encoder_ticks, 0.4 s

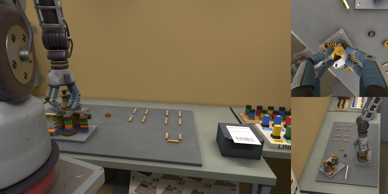R joints -33 33 123 0 25 52, 615 249 116, 0 0 -100, 95 -32 0, 31, tips 18 -24 146, 18 23 147, -18 23 147, -18 -23 146. Torso joints 498. Base. Camera 84 -312 388, 87 38 -31, 40 -92 1
1671,2422,3443,2051,2330,2635,31,18,-24,146,18,23,147,-18,23,147,-18,-23,146,498,0,0,2048

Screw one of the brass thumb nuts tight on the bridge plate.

1680,2436,3412,2051,2348,1991,31,18,-23,146,18,23,146,-18,23,147,-18,-22,146,498,0,0,2048
